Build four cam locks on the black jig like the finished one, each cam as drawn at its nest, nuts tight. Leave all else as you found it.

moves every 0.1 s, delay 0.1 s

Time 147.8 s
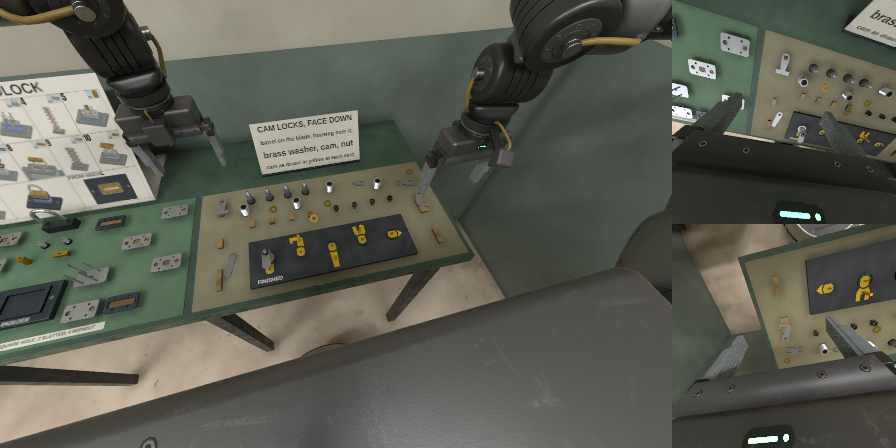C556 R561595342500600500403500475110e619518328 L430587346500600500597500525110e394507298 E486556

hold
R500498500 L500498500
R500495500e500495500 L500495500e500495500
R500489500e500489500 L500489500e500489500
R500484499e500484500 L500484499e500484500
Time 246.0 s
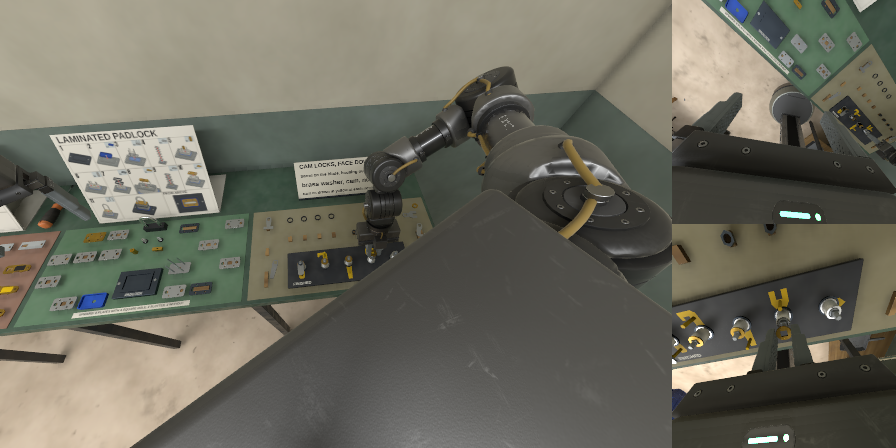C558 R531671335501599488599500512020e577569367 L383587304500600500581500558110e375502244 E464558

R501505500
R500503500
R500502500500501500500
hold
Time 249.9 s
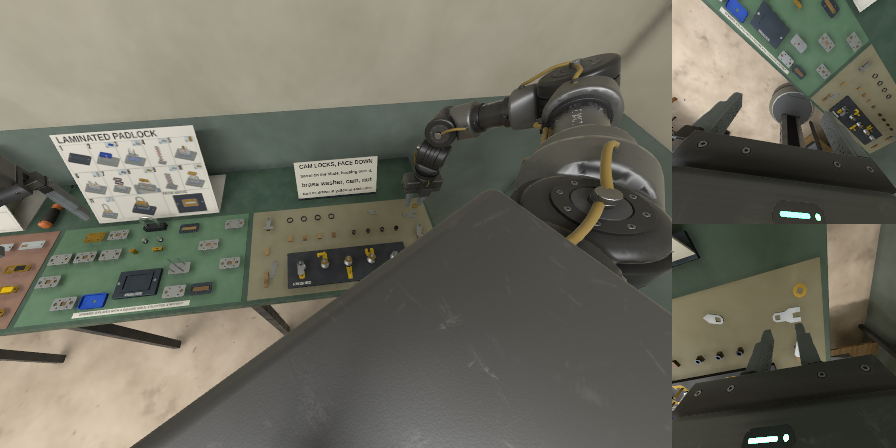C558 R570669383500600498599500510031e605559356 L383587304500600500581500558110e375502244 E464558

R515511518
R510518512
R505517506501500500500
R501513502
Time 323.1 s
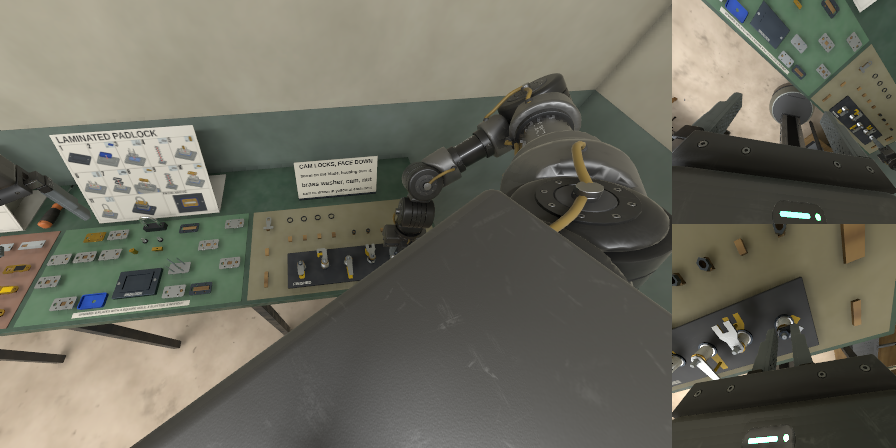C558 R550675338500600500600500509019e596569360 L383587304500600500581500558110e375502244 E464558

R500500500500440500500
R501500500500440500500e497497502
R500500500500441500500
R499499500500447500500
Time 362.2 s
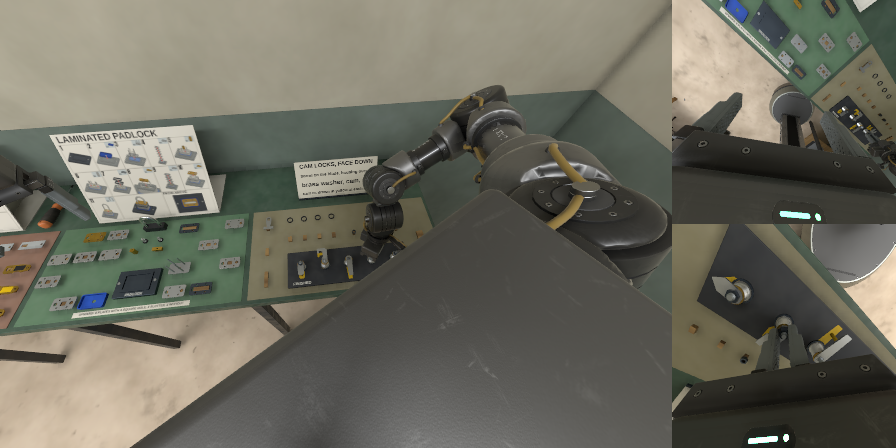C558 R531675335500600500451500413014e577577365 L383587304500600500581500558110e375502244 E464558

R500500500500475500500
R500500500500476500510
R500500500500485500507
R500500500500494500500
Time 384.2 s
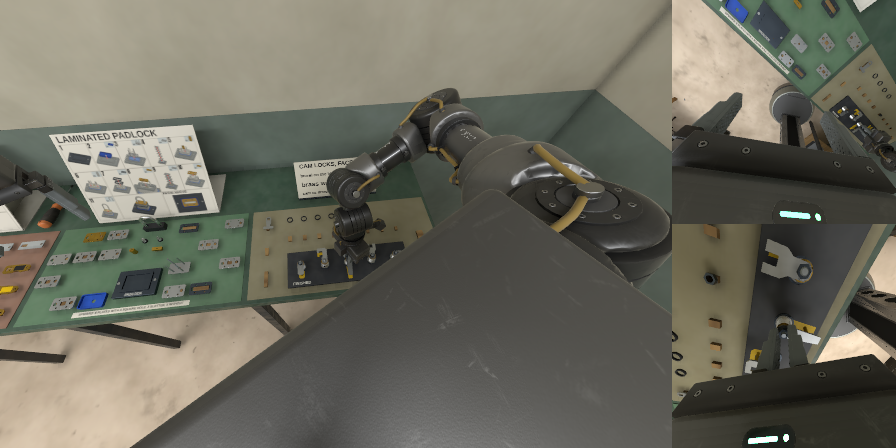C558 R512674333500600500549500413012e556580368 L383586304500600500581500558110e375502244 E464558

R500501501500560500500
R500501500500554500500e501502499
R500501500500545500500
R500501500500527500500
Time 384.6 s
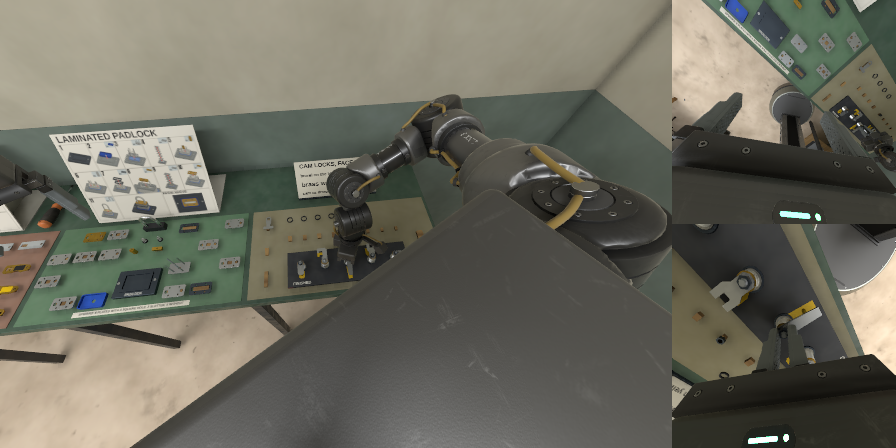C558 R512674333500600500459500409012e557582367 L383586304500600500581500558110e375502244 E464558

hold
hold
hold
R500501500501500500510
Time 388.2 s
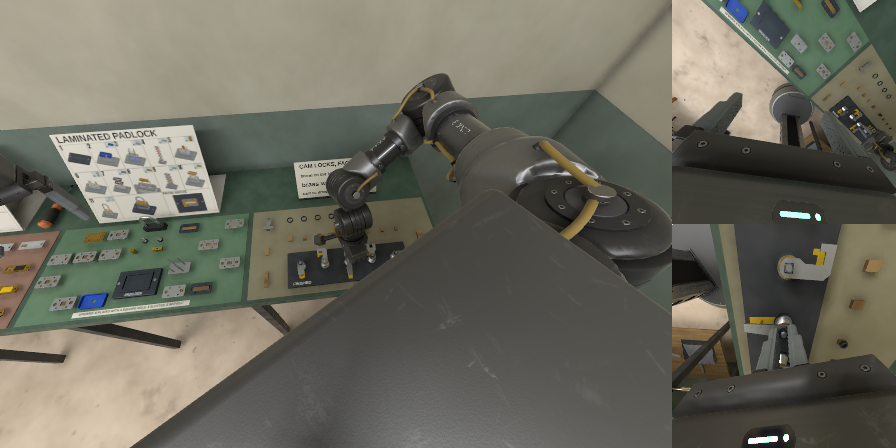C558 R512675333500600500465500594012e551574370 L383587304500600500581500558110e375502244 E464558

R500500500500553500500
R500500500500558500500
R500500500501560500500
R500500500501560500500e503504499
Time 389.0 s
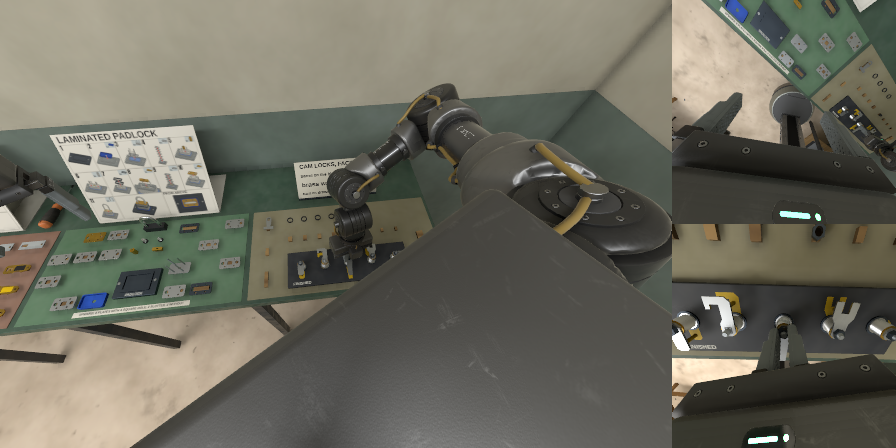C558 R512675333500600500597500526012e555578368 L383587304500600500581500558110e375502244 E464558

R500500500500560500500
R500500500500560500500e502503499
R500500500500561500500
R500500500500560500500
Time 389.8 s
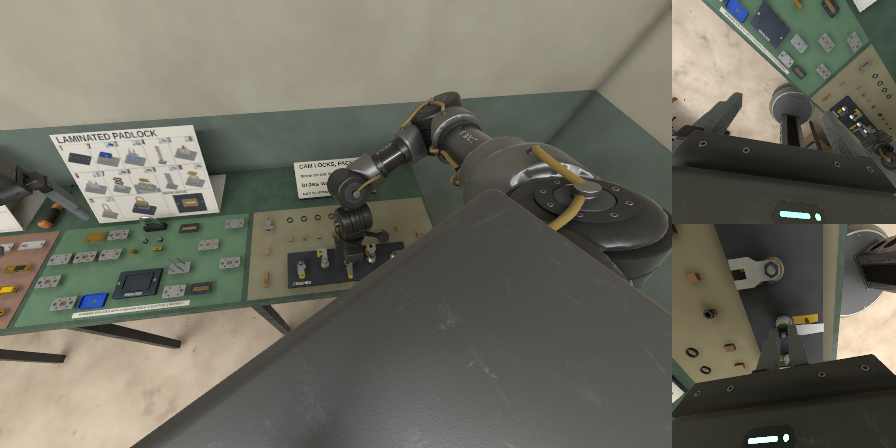C558 R512675333500600500495500400012e557581367 L383587304500600500581500558110e375502245 E464558

R500500500500550500500
R500500500500536500500
R500500500500518500500
hold
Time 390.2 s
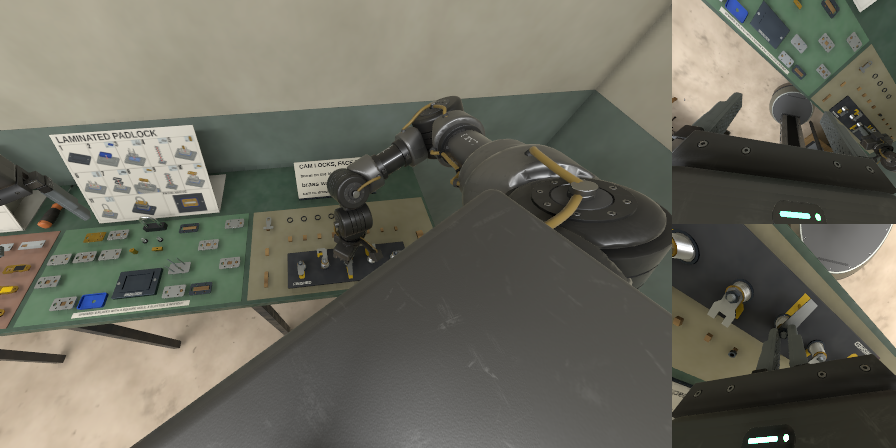C558 R512675333500600500445500416012e558583366 L383587304500600500581500558110e375502244 E464558

hold
R500500500500500500510
R500500500500500500507
hold
hold
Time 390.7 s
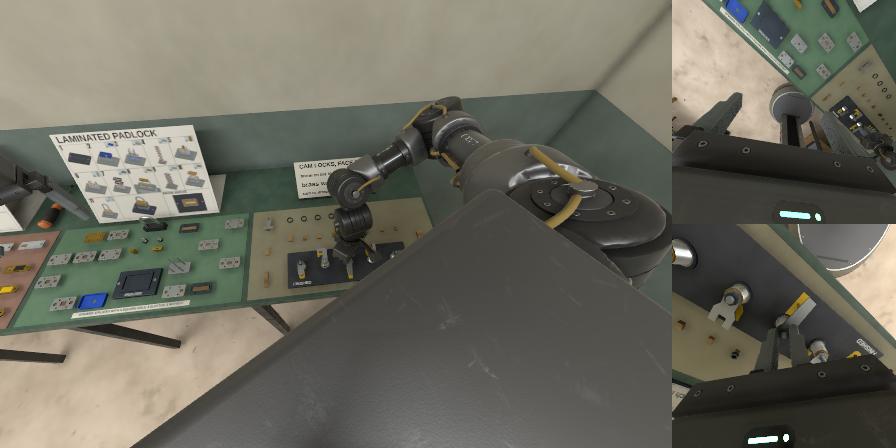C558 R512675333500600500445500416022e558583366 L383587304500600500581500558110e375502244 E464558

R500500500500497500500
R500500500500482500500
R500500500500464500500
R500500500500451500500e496495502
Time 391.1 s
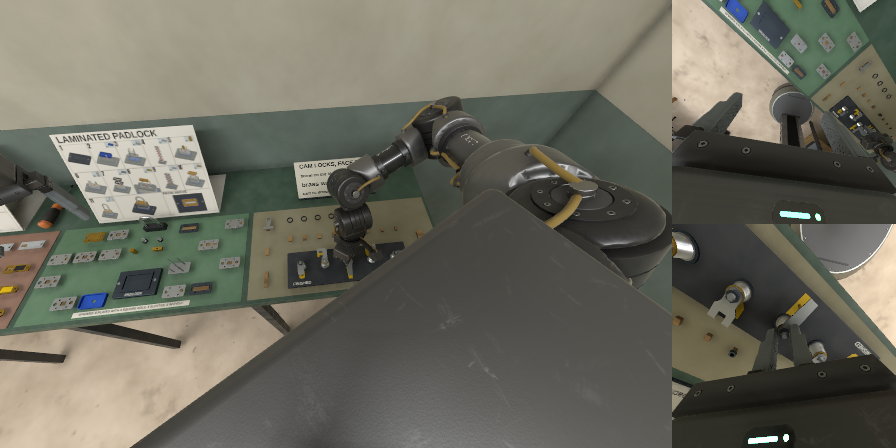C558 R512675333500600500454500411019e558583367 L383587304500600500581500558110e375502244 E464558

R500500500500443500500
R500500500500440500500
R500499500500440500500
R501500500500441500500e496494502
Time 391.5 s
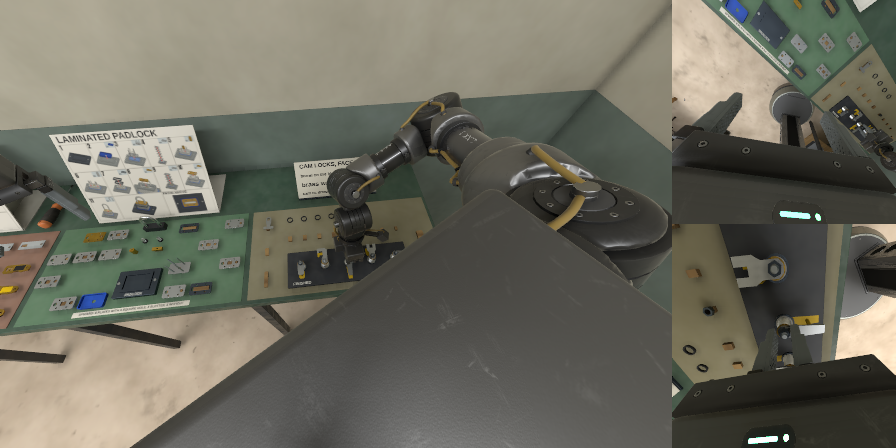C558 R512675333500600500532500405019e557581367 L383587304500600500581500558110e375502244 E464558

R501500499500441500500
R500500500500439500500
R499499500500439500500
R500500500500441500500e496495502
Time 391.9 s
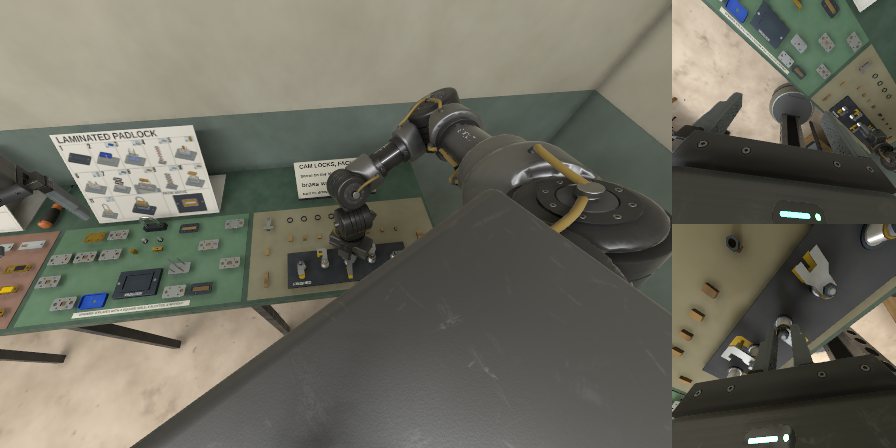C558 R512675333500600500593500464019e556579368 L383587304500600500581500558110e375502244 E464558

R500500499500441500500
R500500500500440501500
R500500500500440500500e497494503
R501500500500440500500
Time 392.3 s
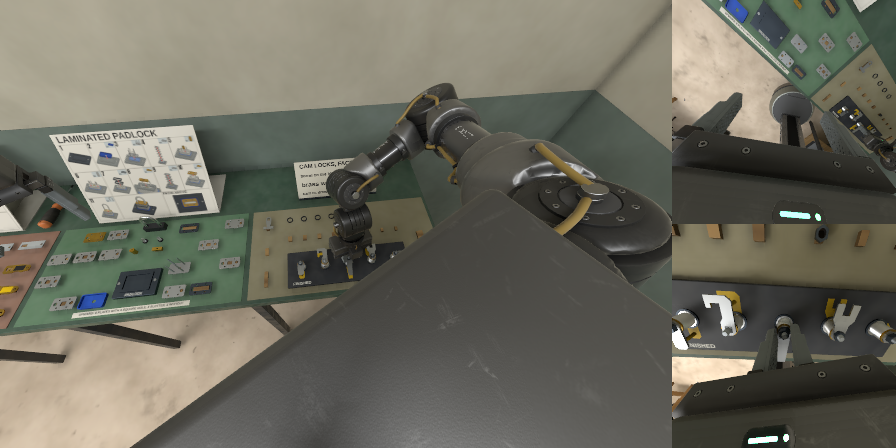C558 R513675333500600500582500558019e554577369 L383587304500600500581500558110e375502244 E464558

R500499500500439500500
R500499500500440500500
R500500500500442500500e496494502
R500500500500446500500
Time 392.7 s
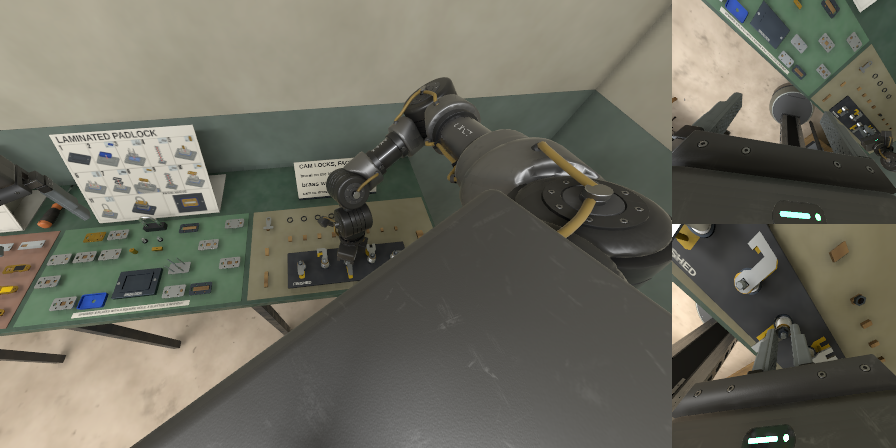C558 R512674333500600500518500598019e553575369 L383586304500600500581500558110e375502244 E464558

R500500500500455500481
R500500499500474500500
R500500500500491500500
hold
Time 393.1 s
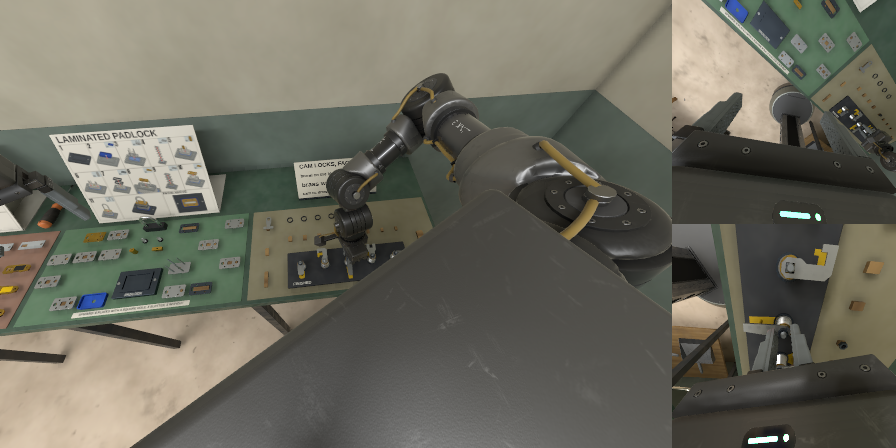C558 R512675333500600500456500590017e551574370 L383587304500600500581500558110e375502244 E464558

R500500500500500500500
hold
R500500500500502500500
R500500500500511500500
R500500500500524500500
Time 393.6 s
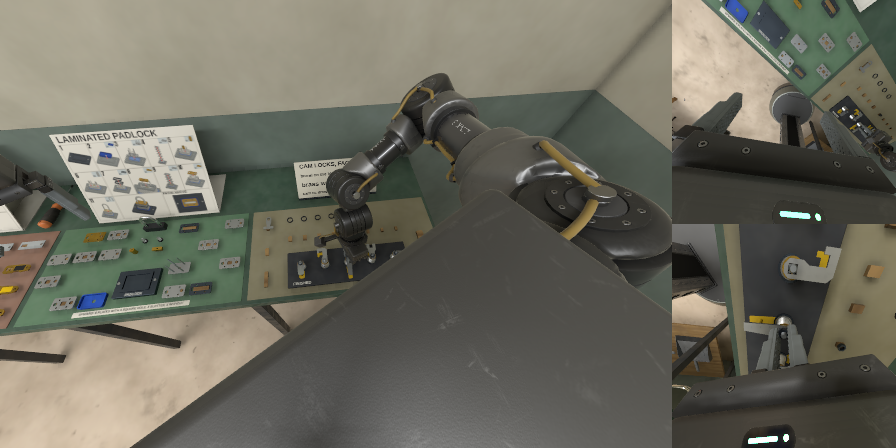C558 R512675333500600500456500590012e551574370 L383587304500600500581500558110e375502244 E464558

R500500500500540500500e502501500
R500500500500553500500
R500500500500559500500
R500500500500559500500
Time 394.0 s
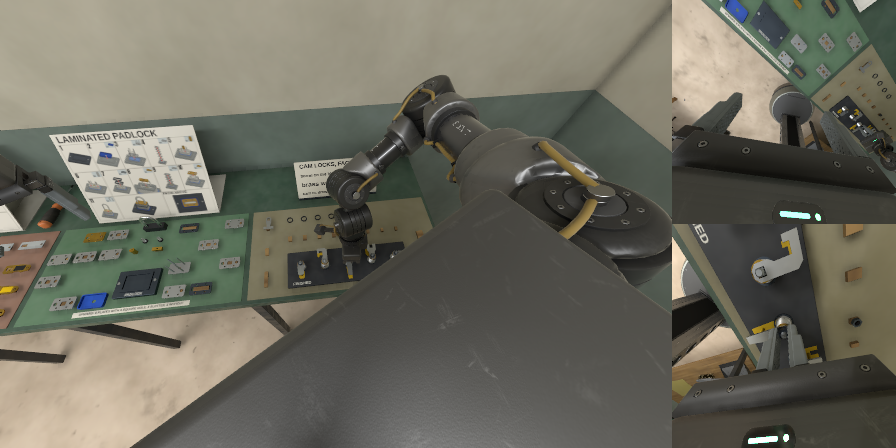C558 R512675333500600500509500600012e552575369 L383587304500600500581500558110e375502244 E464558

R500500500500560500500e503503499
R500500500501560500500
R500500500501560500500
R500500500500560500500
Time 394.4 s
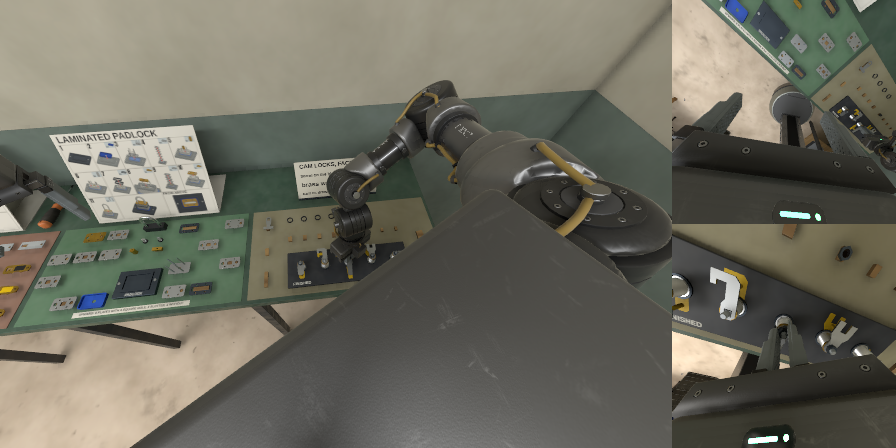C558 R512675333500600500582500557012e554577369 L383587304500600500581500558110e375502244 E464558

R500500501500560500500e504504499
R500500501500559500500
R500500500500560500500
R500500500501558500500e501503499
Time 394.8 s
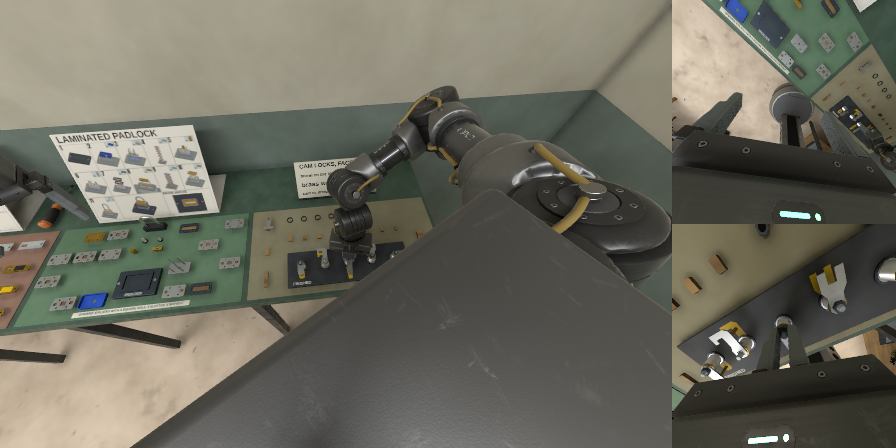C558 R512675333500600500596500473012e556579368 L383587304500600500581500558110e375502244 E464558

R500500500501547500500
R500500500500535500500
R500500501500532500500
R500500501500534500500
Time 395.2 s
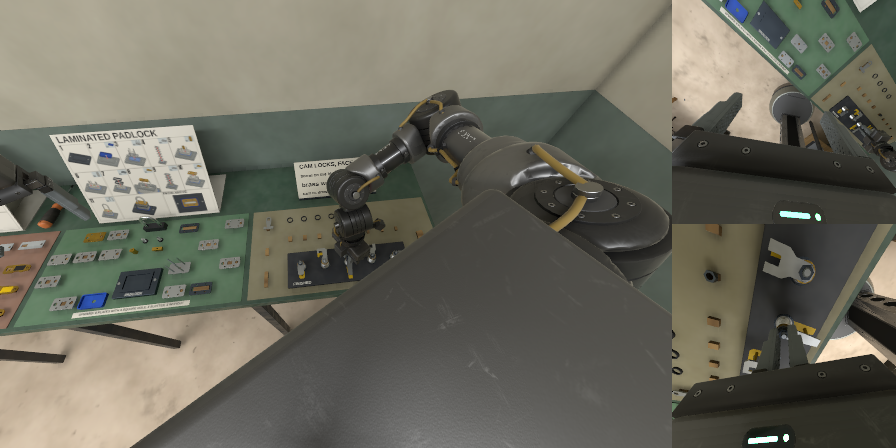C558 R512675333500600500556500417012e556580367 L383587304500600500581500558110e375502244 E464558

R500500501500536500500
R500500500500536500500e501501500
R500500500500535500500
R500500500500533500500
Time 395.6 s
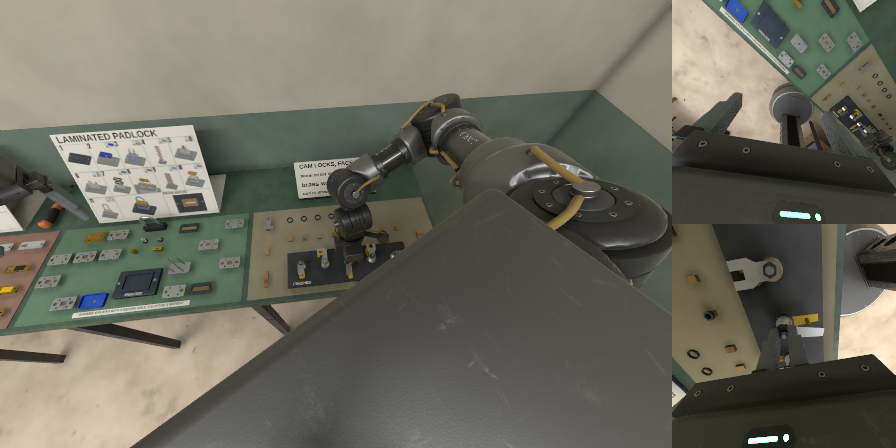C558 R512675333500600500509500400012e557581367 L383587304500600500581500558110e375502244 E464558

R500500500500522500500
hold
hold
hold
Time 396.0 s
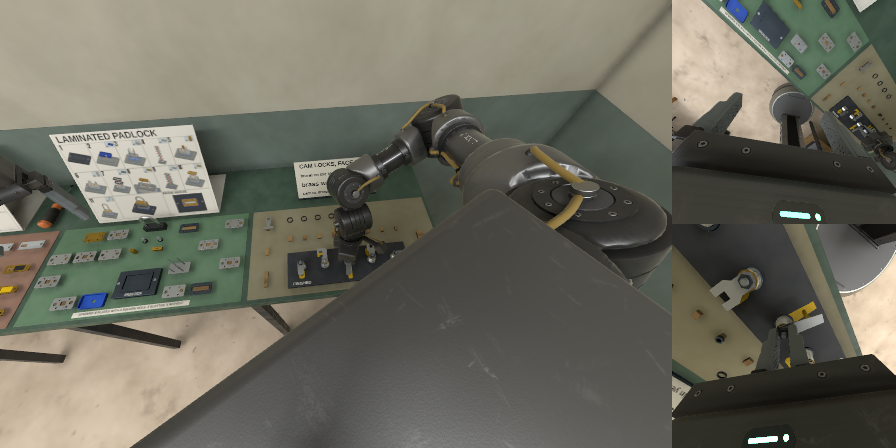C558 R512675333500600500477500403014e558582367 L383586304500600500581500558110e375502244 E464558

R500500500500490500500
R500500500500479500500
R500500500500474500500
R500500500501476500510
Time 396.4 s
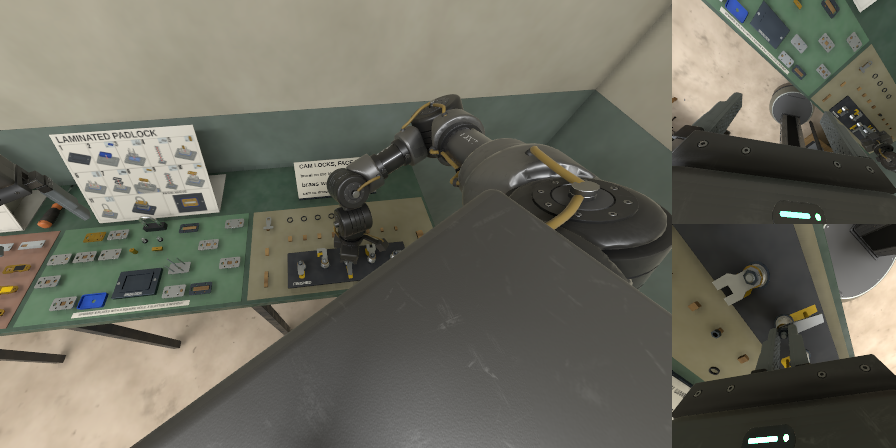C558 R512675333500600500492500400014e558582367 L383586304500600500581500558110e375502244 E464558

R500500500501485500507
hold
hold
hold
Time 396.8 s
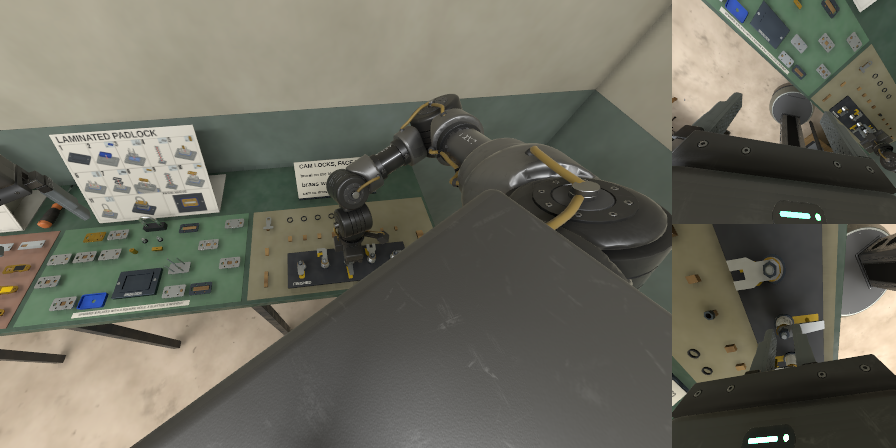C558 R512675333500600500516500401021e557582367 L383586304500600500581500558110e375502244 E464558

hold
R500500500
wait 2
R501494501500494500504e499492503
R501488503500486500500
R502486510500471500500
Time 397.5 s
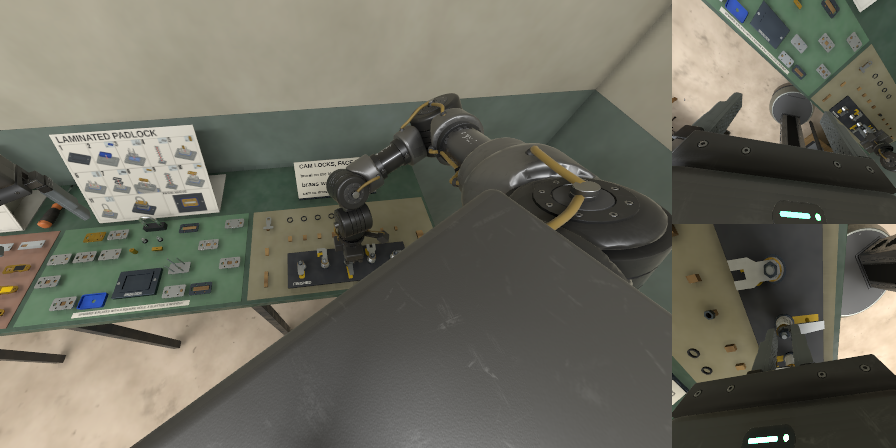C558 R513674333500600500518500402020e557581367 L383586304500600500581500558110e375502244 E464558

R504488518500455500500
R505492523499446500500
R505497525500444500500e512485503
R505500524500442500500
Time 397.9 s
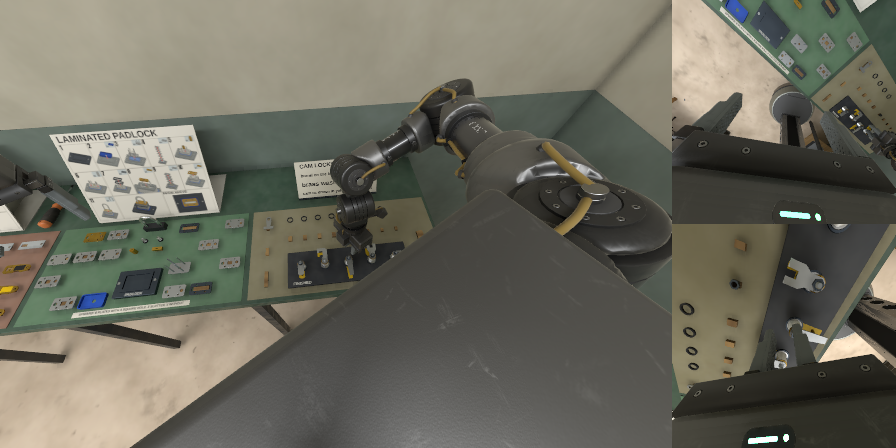C558 R514669340500600500570500428024e561575369 L383587304500600500581500558110e375502244 E464558

R504500524500441500500
R504500523500442500500
R505500524501441500500
R505501524501441500500e505488502
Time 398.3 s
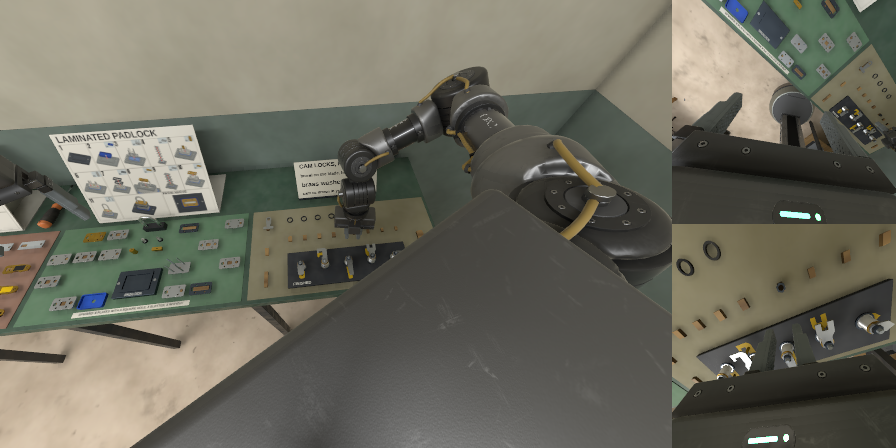C558 R516669350500600500600500505024e565570370 L383586304500600500581500558110e375502244 E464558

R505503524500443500500
R504510520500449500500
R503515513500458500500
R501514505500471500500
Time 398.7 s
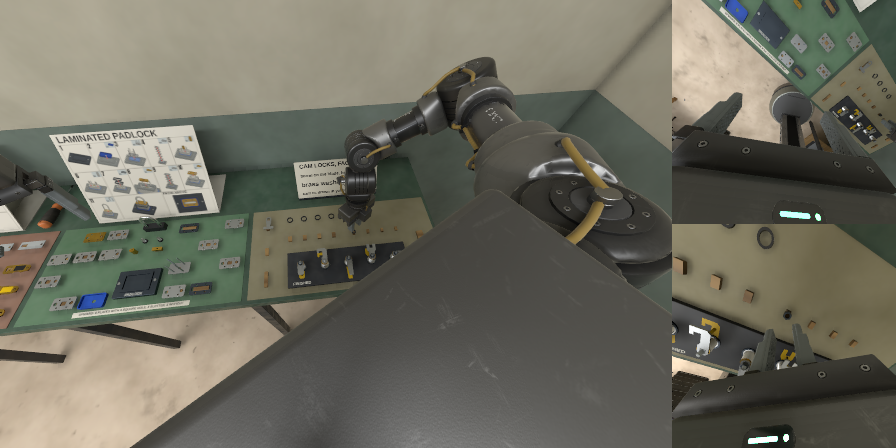C558 R518671360500600500565500576024e567567370 L383587304500600500581500558110e375502244 E464558

R500510501500483500500
R500506500
hold
hold
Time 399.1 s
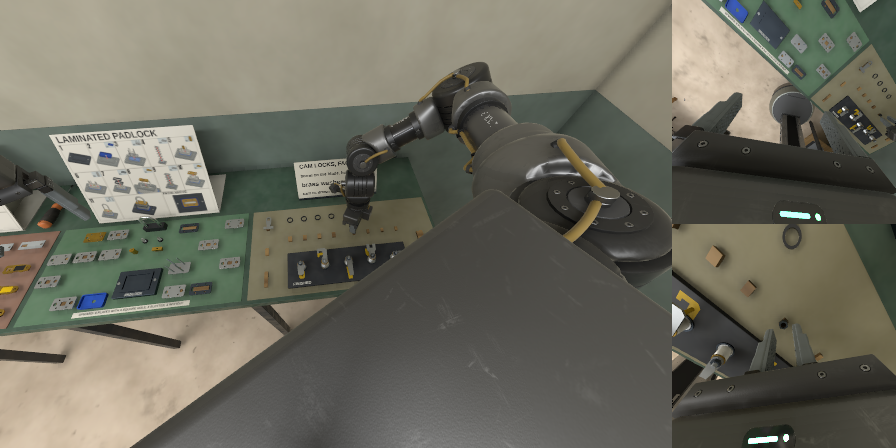C558 R518676362500600500540500592024e566569370 L383587304500600500581500558110e375502244 E464558

hold
R500506500500499500500
R500511500
R500514499
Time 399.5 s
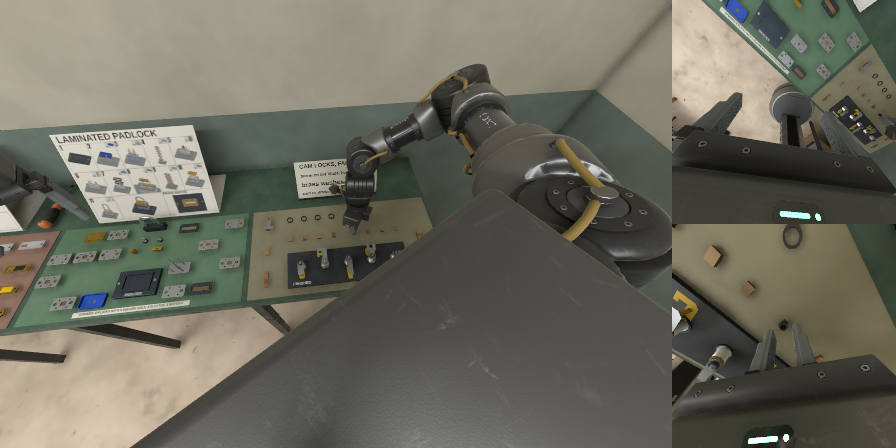C558 R518678362500600500539500592024e565569370 L383587304500600500581500558110e375502244 E464558

R500513500
R500510500
R500506500
hold
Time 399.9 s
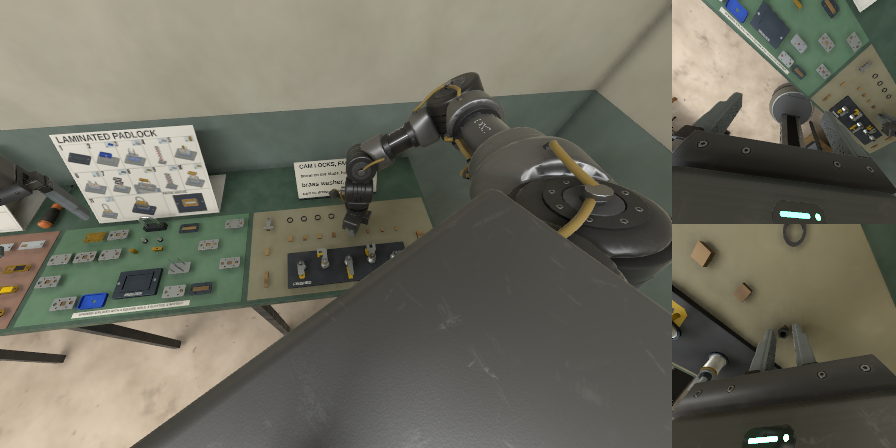C558 R518683362500600500539500592024e564573369 L383587304500600500581500558110e375502244 E464558

hold
R500500499500500501476
R500500500
R500500500500500500500
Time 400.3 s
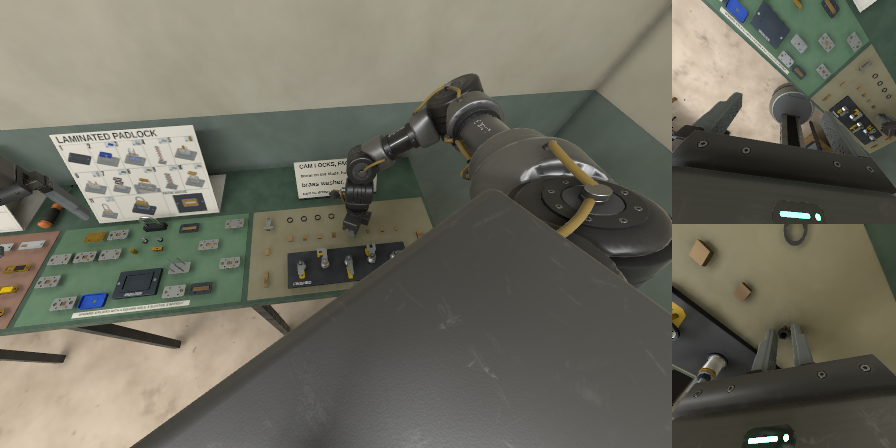C558 R518683362500600500539500592014e564573369 L383587304500600500581500558110e375502244 E464558

hold
hold
hold
R500493500
R500485500
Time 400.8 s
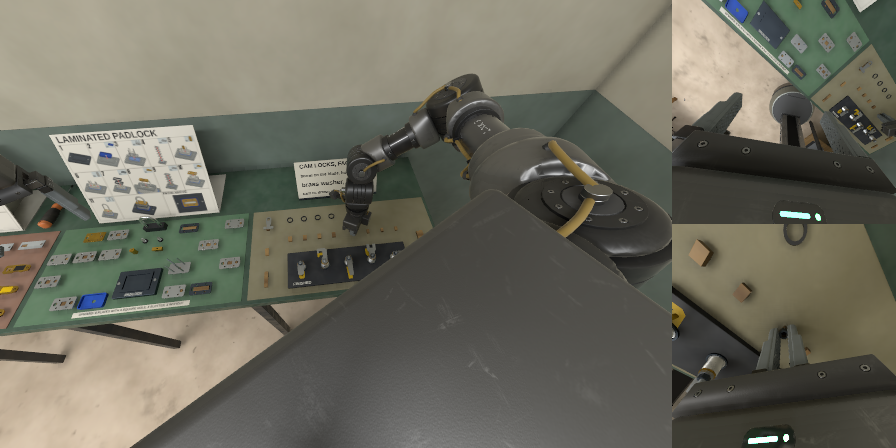C558 R518683362500600500539500592012e564573369 L383587304500600500581500558110e375502244 E464558

R500476499500497500500e503482504
R499471497500492500500
R493474492500481500500
R488482485500470499500
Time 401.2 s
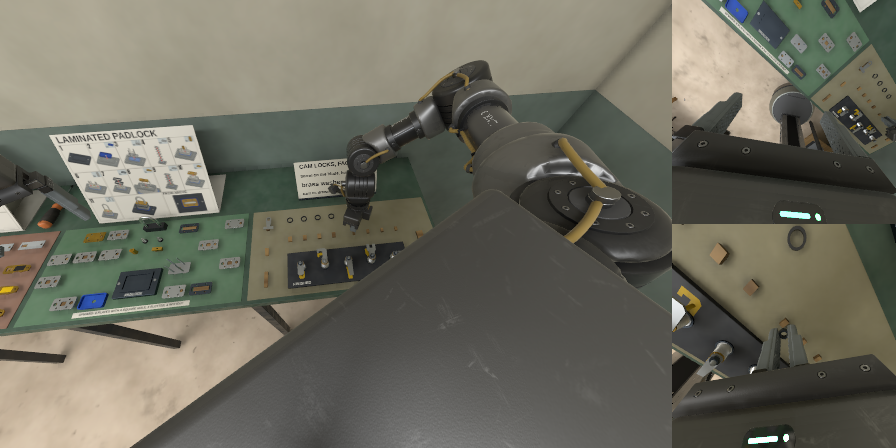C558 R518674361499600500534500594012e566567370 L383587304500600500581500558110e375502244 E464558

R482490478500459499500
R479496474500452500500
R479500473500448500500e468499502
R479500473500447500500
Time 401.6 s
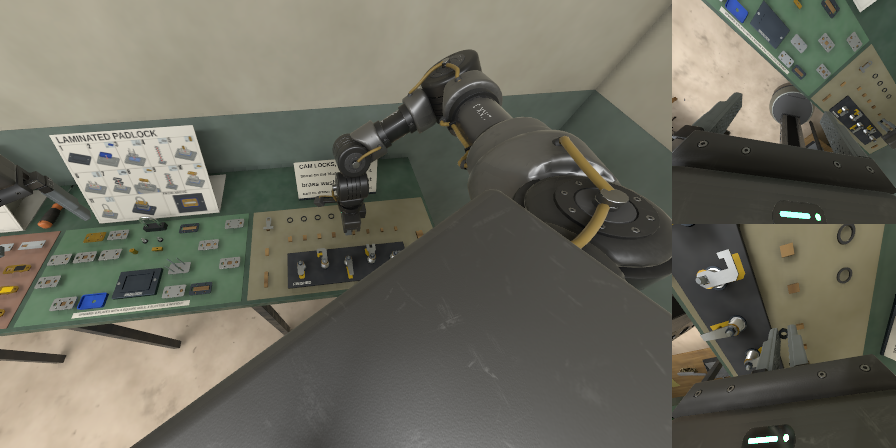C558 R511669353500600500479500598012e558565372 L383587304500600500581500558110e375502244 E464558

R479500473499447500500
R479500473499447500500
R480500474500451500500
R481500476500457500500e465499495
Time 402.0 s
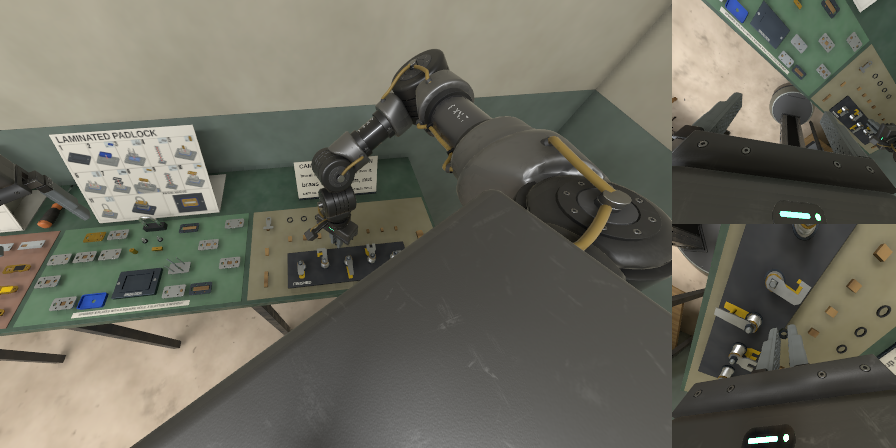C558 R501669340500600500411500546012e539565371 L383586304500600500581500558110e375502244 E464558

R484500479500467500500
R487500484500476500500
R492503490500485500500
R496505495500491500500
